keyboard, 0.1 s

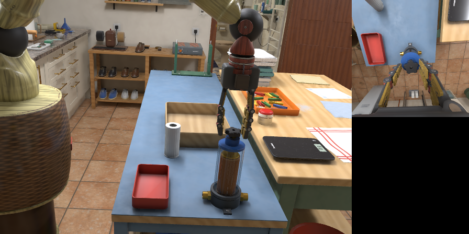R 178 354 817, 0 100 -1, 100 0 -1, 54. Base. Camera 597, 2 37 93, 100 -5 0

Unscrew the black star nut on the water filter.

> w1 e12
